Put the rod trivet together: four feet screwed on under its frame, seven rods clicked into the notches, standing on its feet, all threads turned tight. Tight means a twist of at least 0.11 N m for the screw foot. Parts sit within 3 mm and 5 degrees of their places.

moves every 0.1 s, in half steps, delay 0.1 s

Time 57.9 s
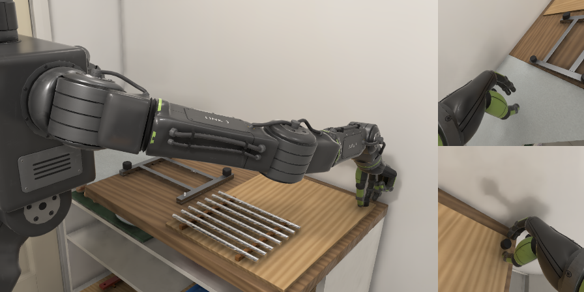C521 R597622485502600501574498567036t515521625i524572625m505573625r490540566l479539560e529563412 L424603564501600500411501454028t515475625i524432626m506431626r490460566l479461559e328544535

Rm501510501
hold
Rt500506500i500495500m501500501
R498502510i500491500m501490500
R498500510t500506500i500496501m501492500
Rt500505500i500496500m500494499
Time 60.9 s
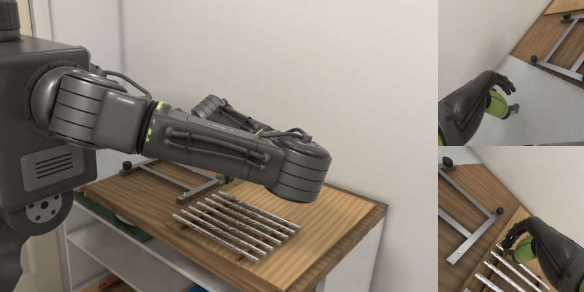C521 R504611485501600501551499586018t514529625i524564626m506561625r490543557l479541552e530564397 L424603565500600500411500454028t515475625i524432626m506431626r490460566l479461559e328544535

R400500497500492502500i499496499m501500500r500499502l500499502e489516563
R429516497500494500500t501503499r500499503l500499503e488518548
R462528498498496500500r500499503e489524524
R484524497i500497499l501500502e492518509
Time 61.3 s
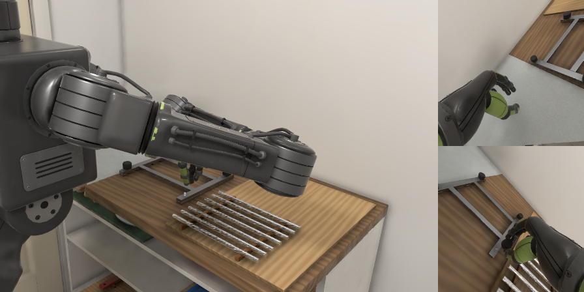C521 R485612485500600501546499589019t515529625i524564626m507561625r490542559l478540554e528568409 L424603565500600500411500454028t515475625i524432626m506431626r490460566l479461559e328544535

Rt501506499i500496499
Rt501508499i499495499m499498499l501500500
Rt502509498i499494499r500501498l500501498
Rr500500497
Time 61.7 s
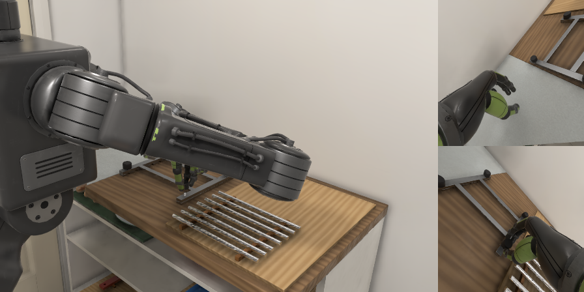C521 R482616485500600500545500589018t515529624i524564626m506561625r490541562l479540556e527571410 L424603565500600500411500454028t515475625i524432626m506431626r490460566l479461559e328544535

R500498498502500500500t501506498i499495498r500500497l500501498
R503504495t501504499m500500499r500500499
R504512491t501503500i499496499m501500500r500500501l501499501
R504518491t501507499i499495499m500499500
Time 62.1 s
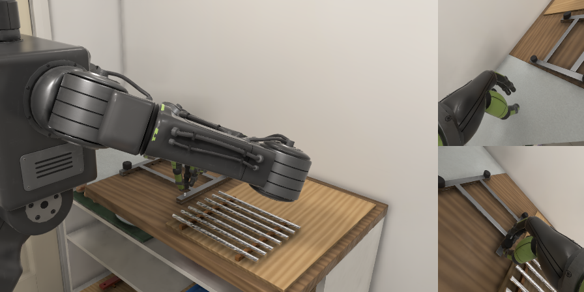C521 R482616485500600500545500589018t515529624i524564626m506560625r490541559l478541554e527571409 L424603565501600500411500454028t515475625i524432626m506431626r490460566l479461559e328544535

R503518495t501512497i499493498m500497499r500501500l501500500
R501512496t501510497r500501498l500501498
Rt501507498i499494498m500498499
Rt501506499m500499500
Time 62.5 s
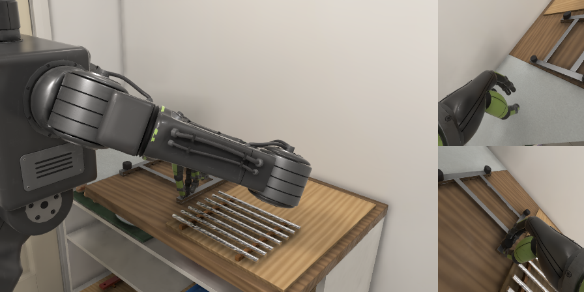C521 R483620484500600500545500589017t515530624i524564626m506560625r490542559l479541554e527573407 L424603565500600500411500454028t515475625i524432626m506431626r490460566l479461559e328544535

Rt502507499
Rt502509498
Rt501505499i500497500 Lt500504500i500497500m500497500
R500498498t499500500i500499500m500500499
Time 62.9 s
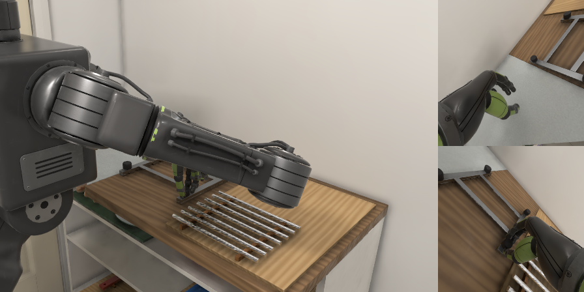C521 R483620484500600500545500589018t515529625i524564625m506560625r490542558l479541553e527573407 L424603565500600500411500454028t515475625i524432626m506431626r490460566l479461559e328544535

Rt500497500i500502500m500502500 Li500497500
Rt500496500i500504500m500504500
R500498498500476500500t500492499i500508499m500510500r500500502l500500502 L503498495502490502500
R498498498500434500500t500495499i500506499m500509500r500498503 L509500494502470502500
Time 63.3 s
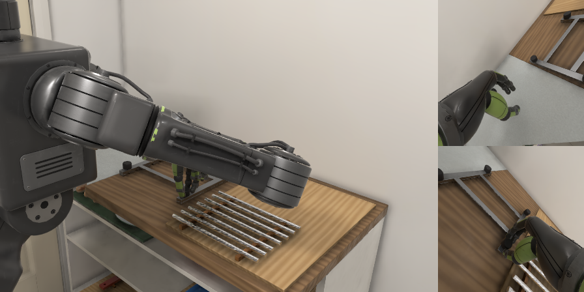C521 R483620484500600500545500589023t515527625i524566626m506562625r490542558l479541553e526573407 L424603565500600500411500454035t515478625i524428626m506428626r490460566l479461559e328544535

R499498496500412500500t500497500r500497504l501497503e523448448 L522504490502456500500
R501498496502410500500r500498503l501498503 L535508487500450500500
R500498498502418502500r500500502l500499504 L550512486500446500500
R500498500502428502500r500500502 L565516485502442500500
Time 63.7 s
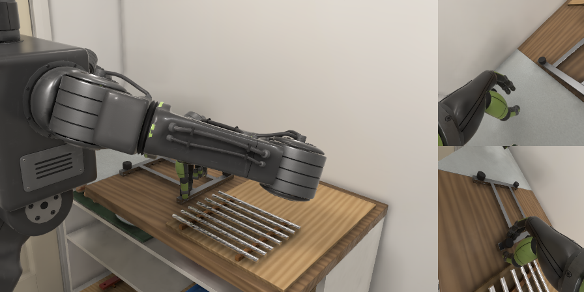C521 R482620484501600500499500600035t514521624i524572625m506571625r490539562l479539556e530564399 L427604563500600500424500435035t515479625i524428626m506428626r490460566l479461559e334544538

R500496502502434502500r500500502l500500502 L576518481500440500500e623512538
R502496500502438500500 L582520481500440500500e635514531
R502498500500438500500r500501501 L582520479502440500500e643516518
R500500498500436500500r500501501 L582520479500438502500e644524504
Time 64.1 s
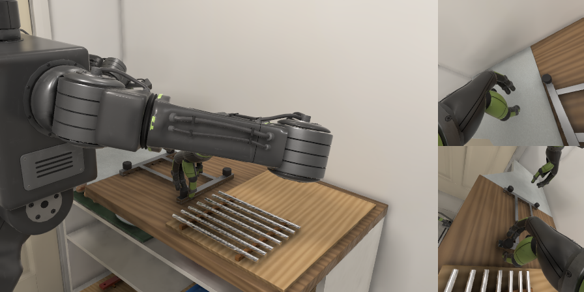C521 R482620485500600500444500583036t514521625i524572625m506571625r490539565l479539559e532557400 L444608560500600500464500407035t515479625i524428626m506428626r490460566l479461559e358547545

R498496498500428500500 L582516481500432500500e650524489
R497498497500418500500 L576516479500426500500e647526474
R496498499500408502500 L559516484502430500500e622526467
R498498502500398502500 L533524491502444500500
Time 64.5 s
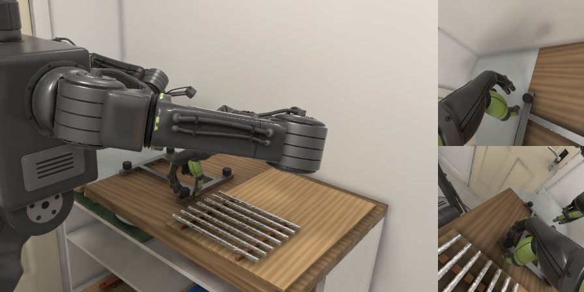C521 R482620484500600500413501550036t514521625i524572625m506571625r490540565l479539559e531557408 L460612556500600500506500400035t515479625i524428626m506428626r490460566l479461559e389552544

R496498501500392500500 L511530496502456500500
R494496501500392500500 L500532498500456500500
R496496501500416500500 L496522499500464500500
R498498500500458498500 L496510499
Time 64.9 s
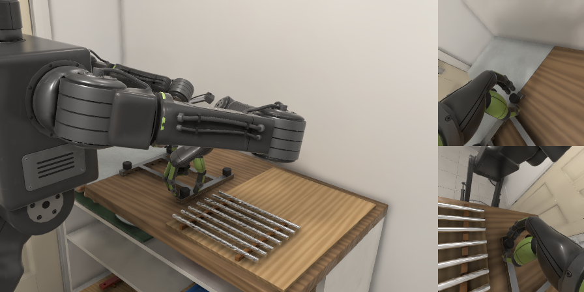C521 R482620485499600500406499466036t514521625i524572625m506571625r490540565l479539559e525560426 L467619554500600500550500413035t515479625i524428626m506428626r490460566l479461559e403558538

hold
hold
L498498498500500500500
Rt501506500i500490501m500496501 L498496500t500494500i500506500m500506500
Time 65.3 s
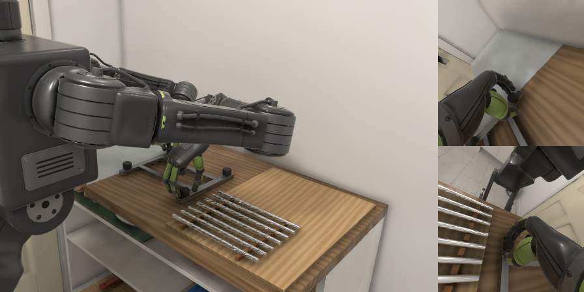C521 R482620485499600500414499449036t514521625i524572625m506571625r490540565l479539559e523560431 L466620554500600500556500417035t515479625i524428626m506428626r490460566l479461559e404560537

R498496500500502498500
R496494499t500505500i499495500m500495500e501488504 L496494501t500494500i500506500m500506500
Rt500505500i499498500m500494500e499494506 L496496499500502500500t500495500i500505500m500505500
R498498500t500502499i499495499m500498499 Lt501492498i500505499m500505498l500500499
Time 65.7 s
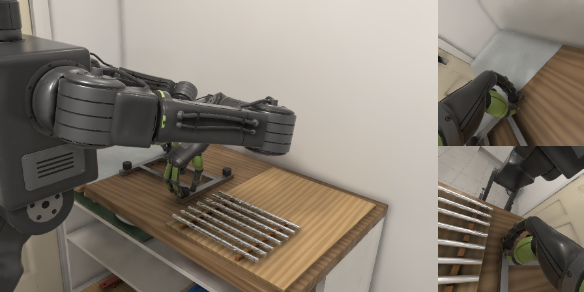C521 R482620485500600500413500450024t515527625i524565626m506567626r490540565l479539559e523559431 L466620554500600500556500417024t515473625i524434626m506434626r490460566l479461559e404560537

R500498500500502500500t501510497i499491498m500495498r500500499l500501499 L498498500500502500500t502482494i499508497m500508496r500500497l500500497
R500498500500524500500t501517494i499488496m500493496r500500497l501500497 L498498500500526498500t502480494i499509497m500508496l501500497
R498498498500564500500t501515496i499490497l501501497 L498496500500566498500t501484495m500507497r500500497e454482525
R499498496500590500500t502515496i498490497r500500497e530500429 L498496498500594498500t501482494i498510497m500508497r500500497l501499498
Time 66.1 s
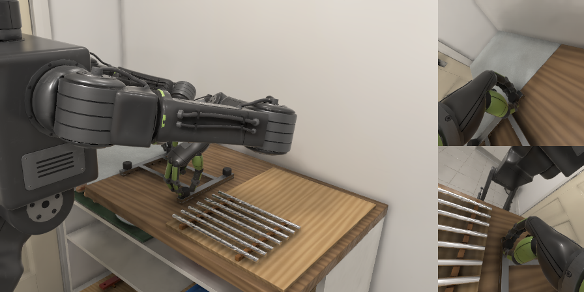C521 R482620485500600500410500457019t514530624i524563626m506564625r490540564l479539558e524559429 L466620554500600500549500413018t516470624i524436625m506437625r490460563l479461557e402559538

R499498496500596500500t504516495i498490497m500493498r500500497l500500498 L499496496500604498500t501483494l501499498
R499498496500592500500t505518495i498490497l500500498 L497496495500606500500t501484495r500500497l500500498
R498498498502584500500m500492497r500500497l500500498e519488432 L499496496498606500500t501485495i499509497m500507497r500500497l500500498e414478518
R498498498502574500500t504517495l500501498 L499494496498600498500t500485496l500500498
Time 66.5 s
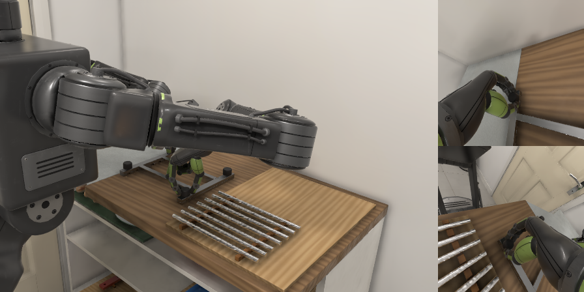C521 R482620485501600499401501515018t513530624i524562625m506564625r491540561l479540555e530559413 L466620554500600501487501401018t516469624i523436625m506437625r490460561l479460555e385554544

R498496498502566500500t504515496m499494498r499501497l500501498 L499494496498592498500t500486496r500499497l500499498
R498496498500560500500t503514496i498491497m499495498l500501498 L500494498498580498500e452480504
R498498498500554500500t503513497m500496499l500501498 L500494498498570498500t502486496l500499499
R498498498502550500500t503512497i498492498r500501499 L500494498500562498500
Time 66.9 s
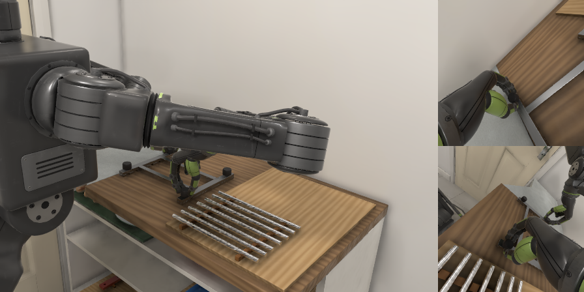C521 R482620484500600500423501563018t515529624i524562626m506563625r490541558l479541553e532556403 L465620554499600500425499434018t514470624i524436625m506437625r490459557l479460552e372550546

R498498498500548500500t503511497m500497499 L500496498500556498500i499508498m499507498r499499499l500499499
R498498498500548500500i498493498r500502499 L500494498500548498500
R498498498500548500500t502510497 L500494500500544498500
R498498498500552500500t502509498i499494498m500498499 L498494500500542498500r500498499
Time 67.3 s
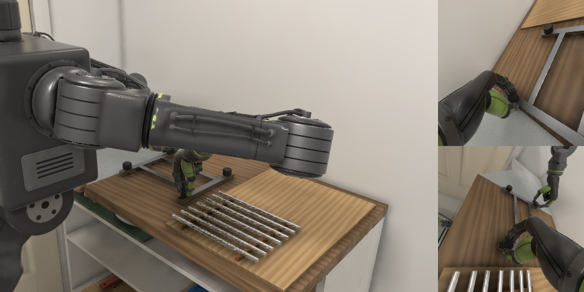C521 R482620484500600500455501589019t515529624i524562626m506563625r490542556l478542551e532556399 L466620554500600501403500477018t515470624i524436625m506437625r490458556l478458551e369548546

R498498498500556500500 L498496500500540498500t501488497i498508498m500506498
R497498497500562500500t503510498i499493498 L498498500500542500500i498507498m500505498r500499500
R497498497500568500500 L498496500500546500500t500489497
R497498497500576500500e487536542 L498496500500550500500t499490497i499507498m501504498e521520498
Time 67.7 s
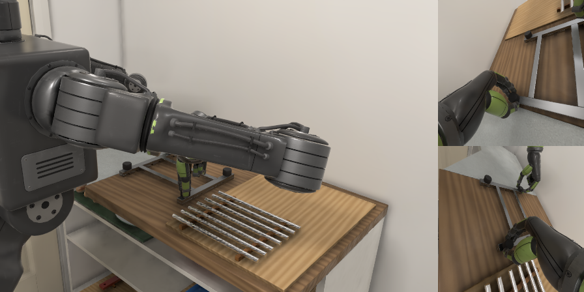C521 R482620484500600500495500600019t515529624i524563626m506564625r490543556l478542551e531562400 L466620555500600501400500507019t516470624i524436626m506438625r490457556l478458551e369551546

R497498497500582498500 L498496500500554500500t499491497m501503498
R497498497500588498500 L498496500500562500500m500503499
R497498497498594500500 L498498500500570500500
R498498498498590500500e455544585 L500498500502576498500t499489497m500505498
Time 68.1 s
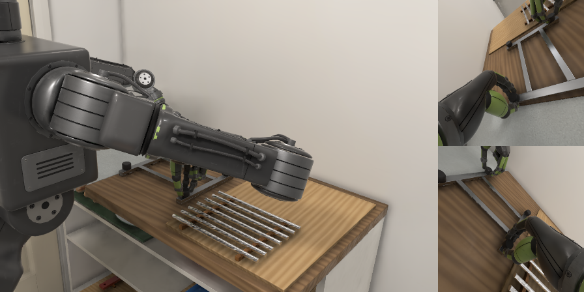C521 R481620484500600501552500585019t515530624i524563626m506564625r490543556l478542551e526572411 L466620555500600500411500546019t516470624i524436626m506437625r490457556l478458551e375556545

R497498497498578500500e461522576 L500498498502580500500t499488497i499508498
R499498496498554498500t501508498e476502554 L498498498500564500500m500506498
R499498496498524498500 L498496498500534500500
hold
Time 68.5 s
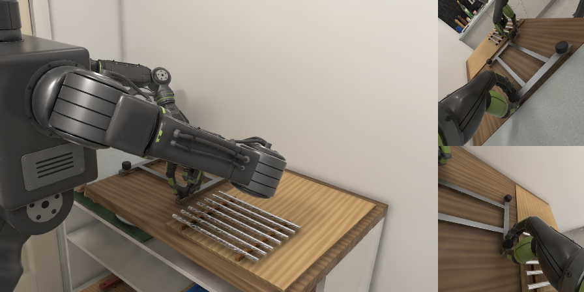C521 R481620484500600501590500544019t516529624i524563626m506564625r490543556l478542551e519578426 L466620555501600500447500585019t515470624i524436626m506437625r490457556l478458551e391558542

Lt500492498i499507498m500504498
Lt500494498i499506498m500503498
hold
R500498498t501504499i499496499m500499500 Lt500497499i499503499m500502499
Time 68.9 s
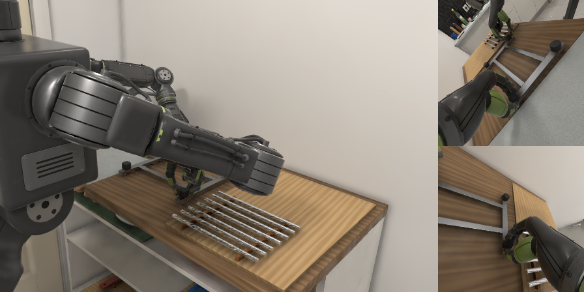C521 R481620484500600501591500542019t516529624i524563626m506564625r490543556l478542551e518578427 L466620555501600500451500587019t515470624i524435626m506437625r490457556l478458551e393558542

Rt500501500i500500501m500500501e506488501 L498496498t500499500i500500501m500501500
R501498496t500498500i500502500m500502500 L499494496t500502500i500498500m500498500
R501498496500498500500t500496500i500504500m500504500e510480502 L499496496500498500500t500504500i500496500m500496500
R501498496500474500500t500494500i500509499m500507500r500499502l500499501e521468486 L500496498500474500500t500506500i500494499m500493500r500501502l500501501
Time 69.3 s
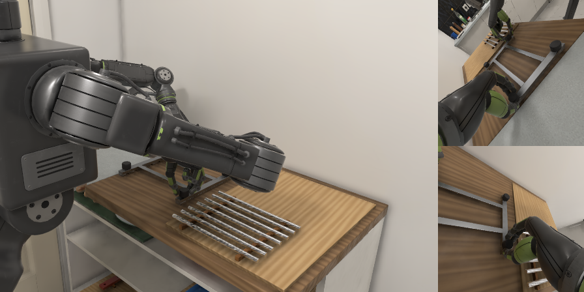C521 R481620484500600500591500542022t516528625i524564627m506565626r490543556l478542551e519576427 L466620554500600501451500587022t515471624i524434626m506435626r490457556l478458551e393558542

R502496498500432500500i499508499m500504500r500497503l501497503 L500496498502434500500i500496500r500500504l501503503
R500494498500404502500t500498500i499504499m500502500r500498506l500498505 L497494495502410500500m500497500r500501505l501502505e406482521
R499494496500394502500i499500500r500499504 L497492493500406500500r500503505
R501494496502394500500r500500503l500500502 L499492496498416498500r500503504l500500502
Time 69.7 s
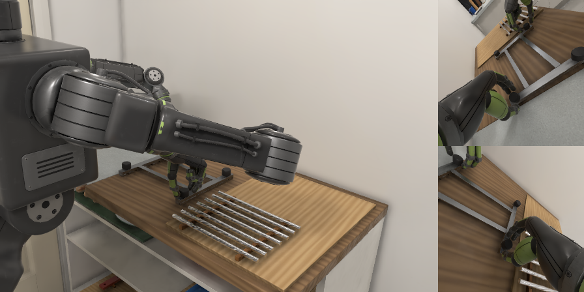C521 R482620484500600500566500575034t516522625i524572625m506570625r490540560l479539554e526567418 L466620555499600502420499560033t515477624i524429626m506429626r490458560l479461554e380556545

R502496498502398500500i500499500r500500502l501500502 L501496496500426498500r500502503l500500502
R502496500502406502500r500500502 L500496498500436500500r500500502e483460504
R500496500502414502500r500500502 L500496498500442500500r500500502l500500502
R500496500502424502500r500500502l500500502 L499496496500446500500i499500500
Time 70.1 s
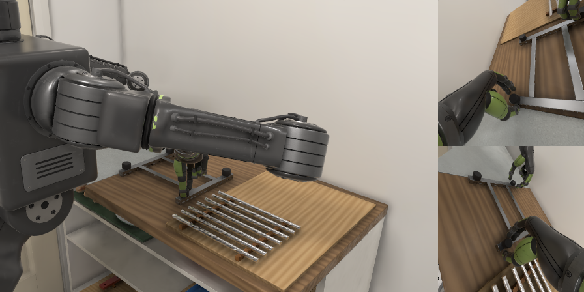C521 R482619483501600499497501600033t516523624i523571626m506570625r490540563l479539557e532557402 L466619554500600501400499508033t515477624i524429626m506429625r490461564l478461557e370549546

R500496500502434500500r500500502 L499498496498448500500r500499501l500500502
R502496500502442500500l500500502 L499498496498446500500
R500496500500446500500r500500501 L499498496500438500500l501500501
R500498500500446500500 L500496498502426500500
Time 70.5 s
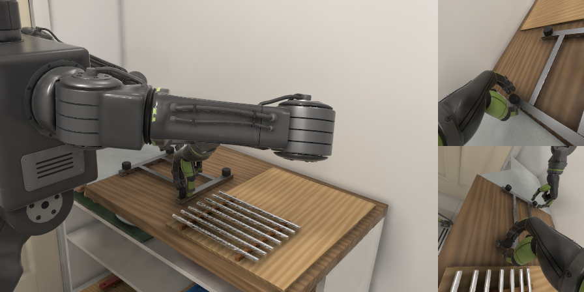C521 R482619483501600500448501585033t516523624i523571625m506570625r490540566l478539559e533549402 L466619554500600500405500469033t515477624i523429626m506429625r490460566l478461559e370545546

R498498500500444502500 L502498500502414500500e539516498
R498500500500436502500 L502498500500404500500
R498500500500422500500 L502498498500396500500e580514490
R498500500500410500500 L500502498502390502500
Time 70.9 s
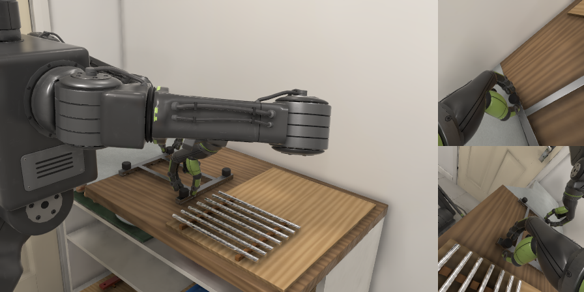C521 R482619484500600499417501556033t516523624i523571625m506570625r490540566l479539560e532550407 L466619554500600500440500420033t515477624i523429626m506429625r490459566l479461559e377548546

R498500500500400500500 L500502500502388502500
R498502500500396500500e471512588 L498502500500390502500e594524471
R496502501500394500500 L498502498500390502500
R496500501500414500500 L499500496500408502500
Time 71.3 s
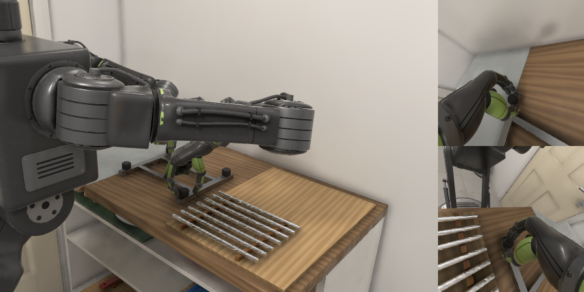C521 R482619484500600500400500497033t516523624i523571625m506570625r490540566l479539560e528554422 L467619554501600501507501400033t515477624i523429626m506429625r490459566l479461559e396553541

R498498500500456498500 L497502495499452504500
L497498497500486502500
R499498496498498498500
hold
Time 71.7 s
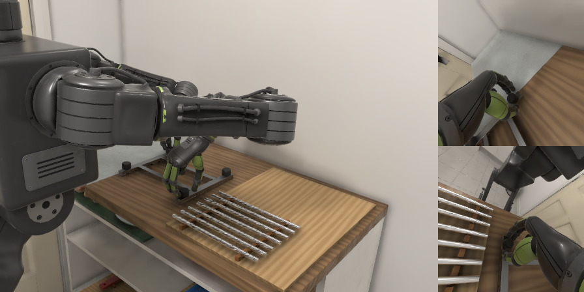C521 R482620484500600500413500450033t516523624i523571625m506570625r490540566l479539560e524555431 L467620554500600501556501417033t515477624i523429626m506429625r490459566l479461559e405556537

hold
hold
hold
L498498500
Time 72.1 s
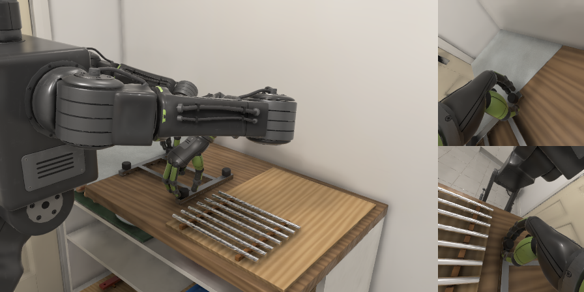C521 R482620484501600499413500450033t516523624i523571625m506570625r490540566l479539560e524555432 L467620554500600501556500417033t515477624i523429626m506429625r490459566l479461559e405556537

hold
R498498500
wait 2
Rt499505500i500495500m500495500 L496498499t500496500i500506500m500505500
R496498499 L494498499
Rt500505500i500495500m500495500 L494498499t500496501i500506500m500505500
R496498499502502500500t500505500i500495500m500499500 L496498499500502500500t500497501i500504500m500505500
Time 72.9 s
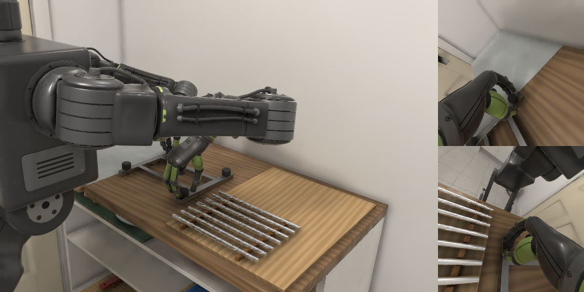C521 R482620484501600499413500450026t515526624i523567626m506567626r490540566l479539560e524555432 L466620554500600501556500417027t515474624i523433626m506432625r490459566l479461559e405556537

Rt501508498i500496499m500496498r500500499l500500499 Lt500496500
R498498498500508500500t502518494i499491497m500491496r500500497l501500497 L498498498500510500500t500495498i500504499m500502499
R500500498500544500500t502524491i498489496m499488495e514498472 L498498498500546500500t501487496i499507498m500505498r500500498l500500498
R500498498500580500500t502522492m499490496r500500497l501501497 L498498500500584498500t501484495i499509497m500507497r500500497
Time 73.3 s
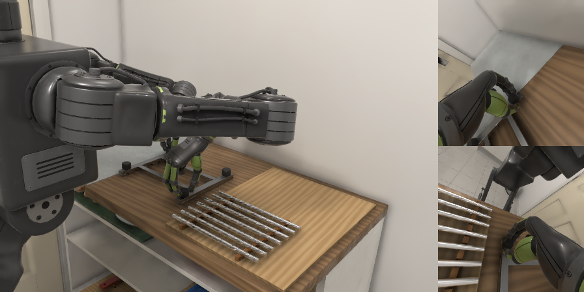C521 R481620484501600500412500452019t515530624i524564625m506565625r490540565l479539559e524555431 L466620554500600500553500415021t515472625i524436626m506436626r490459566l479461559e404556538

R500498498500594500500t502522492i498487496m499488496r500500497l501500497e531492423 L498496498500602498500r500500497l501500497e420470532
R498498498500596500500t503522492m500488496r500500497l500500498 L498496498500606500500i499509497m499507497r500500497
R498498498502588500500r500500497l500500498 L498496498498606500500r500500497l501499498
R500498498502578500500t503521493i498489497m500490496r500500497l500500498 L498496498498604498500r500500497l500500498e413482516
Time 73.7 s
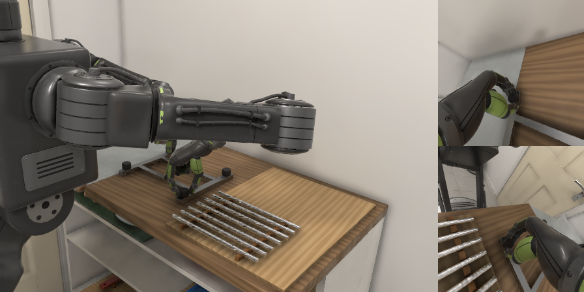C521 R481620484501600499401501515018t515531624i524564625m505564625r490540561l479539555e530553416 L466620554499600501487501401019t516471624i524438625m506437625r490460562l479461556e389551544

R500496498500570500500t503519494i498490497l500501498 L498496498500598498500
R500498498500560500500t502515495i499492497m500493497r500501498l500501498 L498496498500588498500t500486496i499508498m500506498r500499497l500500498e448482505
R498498498502552500500t501510497i499494498m500495498 L498496500498576498500
R498496498502548500500i499495499r500501499l500501499e503478484 L498496500498566498500
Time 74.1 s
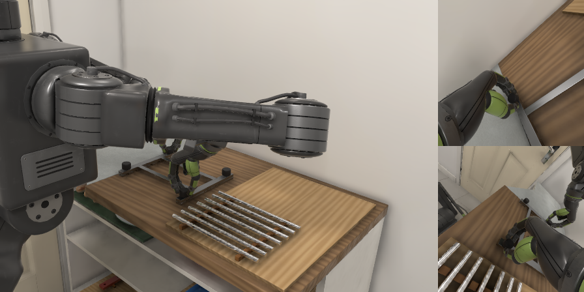C521 R481620484500600499422501563018t515531624i524564625m506564625r490540558l479540552e532550406 L466620554499600501424500435018t515471624i524438625m506437625r490459559l479461554e374547546

R498496498500544500500r499501499l500501499 L500496500498558498500t501487497r499499498l500499498
R498498498500542500500t502512496i499493498 L500496502500550498500t501488497i498507498m500506498
R498498498500544500500t502512497r500501499 L500494502500544498500t501489497m500505498
R498498498498546500500r500502499 L500494500500540500500t500490497i499506498m500504498r500499499l500499499
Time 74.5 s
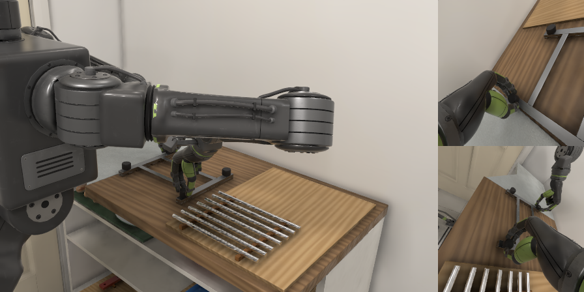C521 R481620484500600500447500585019t515530624i524564625m506564625r490542557l478541551e533547403 L466620554500600501404500474018t515471624i524438626m506437625r490458557l478459552e370544546

R498498498498548500500 L500496502500538500500t500491498i499505498m500503499
R498498498500554500500t502514496i498492498m500493498 L500496502500540500500t499491498
R497498497500560500500t503516495m500492497 L498496500500542500500
R498498498500566498500t503517494i498490497m500491497 L498496500500546500500t499490497i499507498
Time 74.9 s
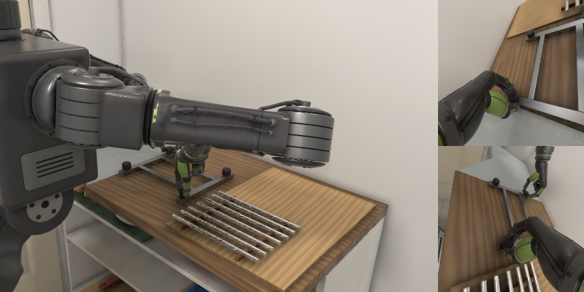C521 R481620484500600499481500598019t514531624i524564625m506565625r490543556l478541551e532553401 L466620555500600501400500503019t516471624i524437625m506437625r490457556l478458551e370546546

R498498498500574498500t503516495e489536541 L500496502500552500500
R498498498500582500500t502515495 L500496502500558500500
R497498497500590500500 L500496500500566500500m500504498
R497498497500594500500 L498496500500574500500t499489497i499508498m500505498e564520489
